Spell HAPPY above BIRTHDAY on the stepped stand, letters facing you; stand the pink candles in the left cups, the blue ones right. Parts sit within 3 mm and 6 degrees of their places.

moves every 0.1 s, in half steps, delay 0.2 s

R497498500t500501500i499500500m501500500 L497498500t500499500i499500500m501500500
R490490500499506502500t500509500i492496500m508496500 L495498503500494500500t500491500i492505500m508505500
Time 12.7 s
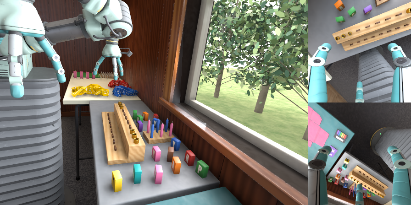C517 R429526340500600500452500588142t500418647i571541647m429541647e462485398 L443541477500600500548500412142t500582647i571459647m429459647e395479528

R478482498496516505500t500512500i490494500m510494500 L494502508500486500500t500488500i490506500m510506500
R458466497491530508500t500511500i491494500m509494500 L490506512500474500500t500489500i490506500m510506500
R439450496486546514500t500507499i491495499m509495499 L488510518500460500500t500492500i491505500m509505500
R420432500482562519500t500506500i491495500m509495500 L485512524500446500500t500494500i490505500m510505500
R407420507477578522500t500505500i491495500m509495500 L482516529500436500500t500495500i490505500m510505500
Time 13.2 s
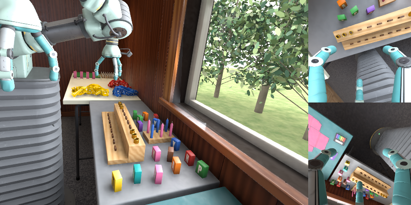C517 R424522339496600496464502593118t500432647i558533647m442533647e462484396 L442542478500600500558500419119t500568647i558466647m442466647e394480530

R399412516474588523500t500506500i490494500m510494500e507514459 L481518533500428500500t500495500i491506500m509506500
R398410527472592521500t500507500i490494500m510494500e505512453 L479520535500424500500t500493500i491506500m509506500
R400412540471594520500t500508500i490494500m510494500e505512450 L478520536500422500500t500492500i490506500m510506500
R404416551469594519500t500508500i490494500m510494500e502510447 L478520536500422500500t500492500i490506500m510506500
R410420563468594517500t500508500i490494500m510494500e502510447 L478520536500422500500t500492500i490506500m510506500
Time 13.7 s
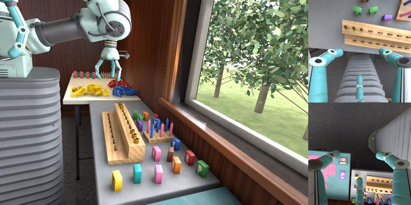C517 R407507341479597488513515598092t500441647i545526647m455526647e463485390 L439545484500600500587500450093t500559647i545474647m455474647e392483535

R415426573466594516500t500508500i490494500m510494500 L479520535500422500500t500492500i489506500m511506500
R423430582466594516500t500509500i495497500m505497500 L479520535500422500500t500491500i494503500m506503500
R431436591466594513500t500512500i495497500m505497500 L479520535500422500500t500489500i495503500m505503500
R440442598466594513500t500512500i496498500m504498500 L479520535500424500500t500488500i497502500m503502500
R448448605464594512500t500501499i497498499m503498499e487492440 L479520535500424500500t500499499i497502499m503502499
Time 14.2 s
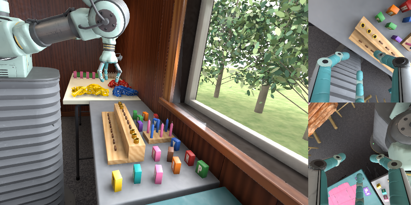C517 R389491356457589487569542559061t500457647i532518647m468518647e462485376 L435550491500600500600500507061t500543647i531482647m469482647e387489543

R457456610463594511500t500510497i485491495m515491495e484490440 L479520535500422500500t500490497i485509495m515509495
R466464614463594511500t500505500i499500500m501500500e482486444 L479520535500422500500t500495500i499500500m501500500
R476472618461592510500t500510499i490494497m510494497e483484455 L478520534500422500500t500490498i490505497m510505497
R485478622462592508500t500500501i506504502m494504502 L479520535500422500500t500500501i506496502m494496502
R495488623462592508500 L479520535500422500500
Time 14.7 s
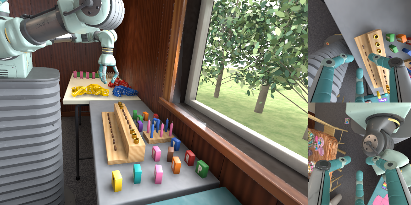C517 R380482378445583495583555494040t500469646i523513645m477513645e459482365 L432555498500600499582500557040t500532646i523487645m477487645e383495549

R505496623462594508500t500497501i507504502m493504502 L479520535500422500500i507496502m493496502
R514504622460594508500 L479520535500422500500
R523512620460592508500 L479520535500422500500
R535520619460592508500e492486494 L481518533500426500500
R543528615461592507500 L480518530502432501500
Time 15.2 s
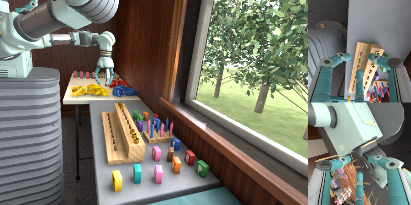C517 R382482403442581508556548433049t500467646i528516647m472516647e456477361 L428559505500600499542500591049t500533646i528484647m472484647e378501554

R552538610459594506500 L484514526502444501500
R560546603461594504500 L486512520500456500500
R569556595461594504500 L491506514500470500500
R576562588461592504500
R583572578461592504500
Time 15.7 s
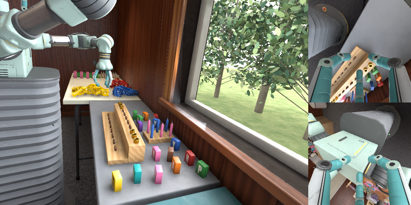C517 R393490425448583521500524403049t500467646i528516647m472516647e455476361 L426562510500600500505500600049t500533646i528483647m472484647e374505558

R588578569462592502500
R593584557463590501500
R594588546463590501500e504514495
R597592533464588499500
R598596523466586498500
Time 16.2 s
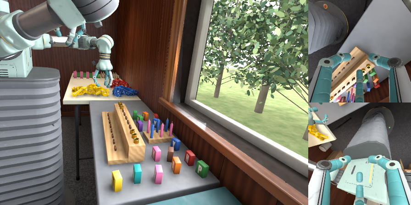C517 R411506439461588526442498419049t500467646i528516647m472516647e457478362 L425563511500600500502500600049t500533646i528483647m472484647e374505558

R598598510467584496500
R595600500468582498500
R593600488470580496500
R590602478469578493500
R588602468471576492500
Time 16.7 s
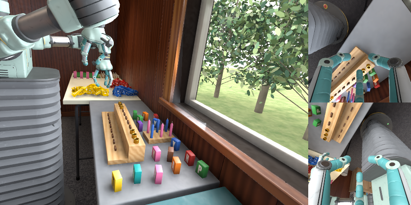C517 R432526441476594523407485466049t500467646i528516647m472516647e458483359 L425563511500600500502500600049t500533646i528483647m472484647e374505558

R585602459471574492500
R580602449472572490500
R576600441473570488500
R569594438473566488500e499526479
R559586437476558488500
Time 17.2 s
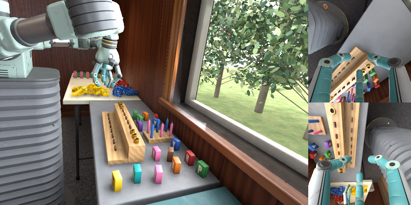C517 R450547433491599512402488519049t500467646i528516647m472516647e458490355 L425562510500600500502500600049t500533646i528483647m472484647e374505558

R546570444480548489500
R532554454485536490500
R521534468489524494500
hold
hold
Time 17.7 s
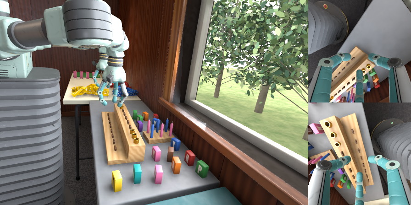C517 R460561422499600501413499550049t500467646i528516647m472516647e458494352 L425562510500600500502500600049t500533646i528483647m472484647e374505558

hold
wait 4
R494494501 L496496499
hold
hold
L496496499
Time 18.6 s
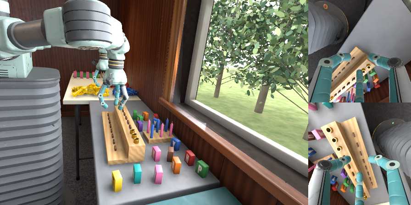C517 R460562421500600500414500552049t500467646i528516647m472516647e458495351 L425562510500600500502500600049t500533646i528483647m472484647e374505558

hold
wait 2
B503499497
B513497489
B525494479
B535492471
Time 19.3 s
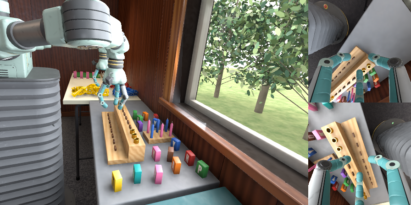C517 R461561420500600500415500553049t500467646i528516647m472516647e459495350 L427562509500600500503500600049t500533646i528483647m472484647e377505558

B539490467
B538491468
B530493474
B518495483
hold
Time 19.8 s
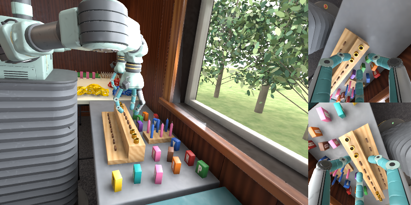C517 R480563412499600500421499562049t500467646i528516647m472516647e468495342 L457563504499600500514500599049t500533646i528483647m472483647e410505558

hold
hold
hold
hold
hold
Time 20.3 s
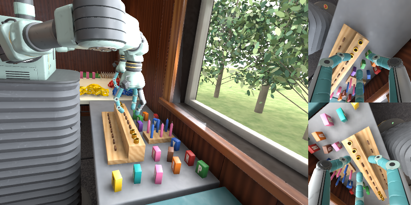C517 R479561410500600500422500563049t500467646i528516647m472516647e468494341 L456562503500600500515500599049t500533646i528483647m472483647e412505557

hold
hold
hold
R496496502
hold
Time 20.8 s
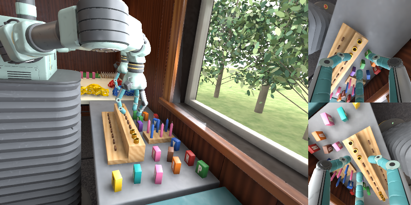C517 R480562410500600500422500563049t500467646i528516647m472516647e468495341 L457562503500600500515500599049t500533646i528483647m472483647e413505557

hold
hold
Rt500504500i503502500m505497500
Rt500514500m512493500
hold
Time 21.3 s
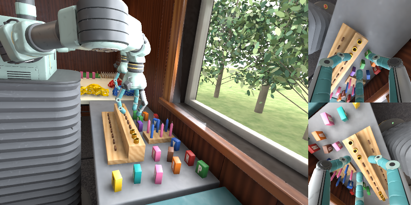C517 R480562410500600500422500563048t500468646i529517647m473516647e469495341 L458562503500600500515500599049t500533646i528483647m472483647e413505557

Rm507496500
hold
hold
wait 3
R505480491 L496476505
R518468478500504500500 L489456514
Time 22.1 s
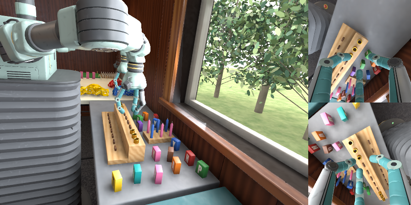C517 R480562410500600500422500563033t500481646i531518647m483510647e468495341 L458562503500600500515500599049t500533646i528483647m472483647e413505557

R541486453500508500500 L469450542
R562518427500514500500 L443458570500502500500
R576552410500518500500 L423472595500502500500
R584570403500520497500 L414482605500504500500
R584578403498520499500 L411490608
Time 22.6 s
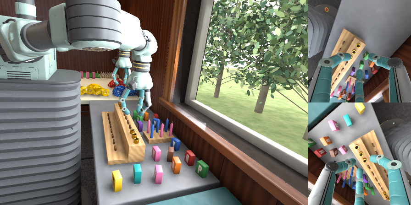C517 R489562401499600500426499567033t500481646i531518647m483510647e465496335 L451555512500600500516500599049t500533646i528483647m472483647e403500564

R584582403498520499500 L410494607
R583588405498520499500 L410496607500502500500
R579590410500520497500 L410500607
R566586422500516497500e503536500 L410502607500502500500
R549576440500514497500e508528509 L410504607502504501500
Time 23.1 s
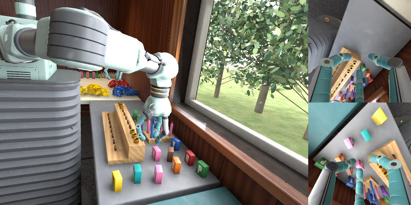C517 R506580382499600500436499577033t500481646i531518647m483510647e461505329 L434554533500600499518500598049t500533646i528483647m472483647e377501576

R530556463e510520510 L410508607
R514536480 L411516606
R505516494 L425520591500502500500
L439524572
L461518545
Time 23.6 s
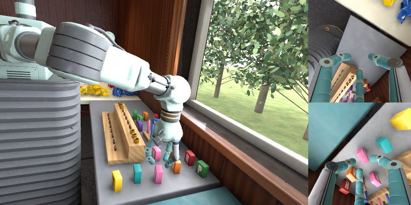C517 R513591374500600500441500581033t500481646i531518647m483510647e462509330 L417556554500600500519500598049t500533646i528483647m472483647e351504580

hold
hold
hold
hold
hold
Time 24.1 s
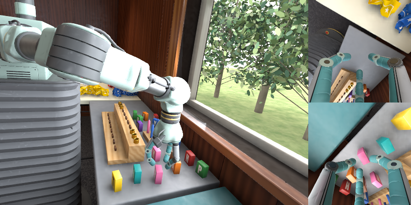C517 R513591374501600500441500581033t500481646i531518647m483510647e462510330 L412559560500600500520500598049t500533646i528483647m472483647e344506580

R497510500500502500500
R498522499500504503500
R498534499
R498536499
R498532499
R497524500
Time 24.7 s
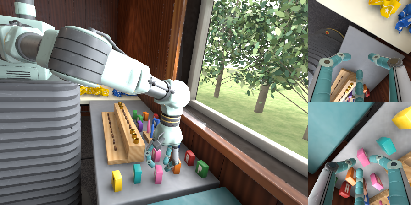C517 R513594374499600500442500581033t500481646i531518647m483510647e463511331 L412559560500600500520500598049t500533646i528483647m472483647e344506580

R497514500
hold
hold
hold
R498498499
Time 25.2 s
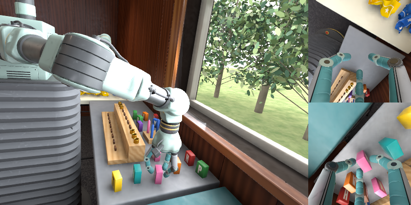C517 R513599374499600500442499582033t500481646i531518647m483510647e464513331 L412559560500600500520500598049t500533646i528483647m472483647e344506580

hold
hold
R500498497
hold
hold
R498498499
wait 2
Rt500505500i497498501m504498500
hold
Rt500504500i497498501m504497500
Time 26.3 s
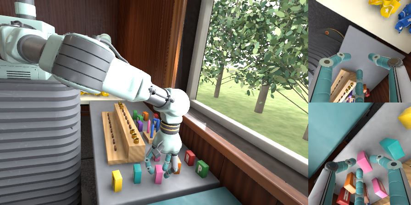C517 R513600374499600500442499582032t500482646i531518647m484509647e464513331 L412559560500600500520500598049t500533646i528483647m472483647e344506580

Ri496497501
Ri495497500
Ri495497500
Ri494497499
Ri494497499
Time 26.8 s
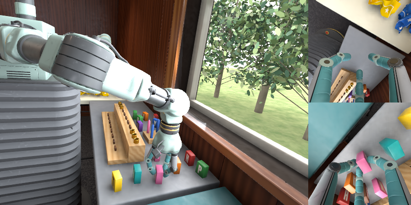C517 R513600374499600500442499582022t500486647i525514648m488506647e464513331 L412559560500600500520500598049t500533646i528483647m472483647e344506580

Rt500501500m502501499
Ri495497499m503502499
Rt500502500m504503498
Rt500502500
Rm504502498
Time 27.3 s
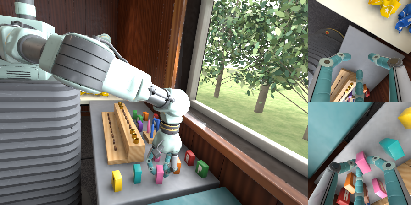C517 R513600374499600500442499582021t500486647i524514649m488507647e464513331 L412559560500600500520500598049t500533646i528483647m472483647e344506580

hold
R498494499
R497470500
R495440503
R485408519501496498500
